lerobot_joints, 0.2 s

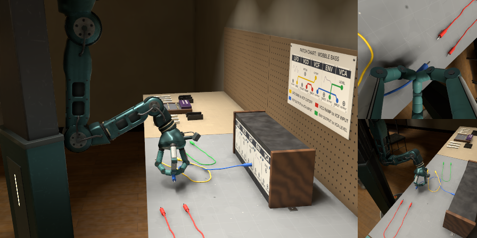R joints 23 -14 128 -12 -83 150, 267 -181 51, -30 -40 -87, -95 12 27, 2, tips 0 -11 136, 5 3 134, -9 5 137. Torso joints 701. Base. Camera -482 -1096 576, 62 73 -27, 76 -65 -2
{"j1.pos": 23.1, "j2.pos": -13.8, "j3.pos": 127.9, "j4.pos": -11.7, "j5.pos": -83.4, "j6.pos": 150.0, "grip.pos": 1, "thumb_x.pos": 0.0, "thumb_y.pos": -10.7, "thumb_z.pos": 136.4, "index_x.pos": 5.0, "index_y.pos": 2.9, "index_z.pos": 134.3, "middle_x.pos": -9.3, "middle_y.pos": 5.4, "middle_z.pos": 136.6, "t1.pos": 701.0, "forward.pos": 0.0, "left.pos": 0.0, "turn_left.pos": 0.0}

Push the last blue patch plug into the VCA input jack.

{"j1.pos": 29.2, "j2.pos": -11.0, "j3.pos": 129.3, "j4.pos": -3.1, "j5.pos": -87.2, "j6.pos": 133.3, "grip.pos": 0, "thumb_x.pos": 0.0, "thumb_y.pos": -5.8, "thumb_z.pos": 133.2, "index_x.pos": 1.1, "index_y.pos": 0.9, "index_z.pos": 132.1, "middle_x.pos": -2.3, "middle_y.pos": 1.4, "middle_z.pos": 131.5, "t1.pos": 701.0, "forward.pos": 0.0, "left.pos": 0.0, "turn_left.pos": 0.0}
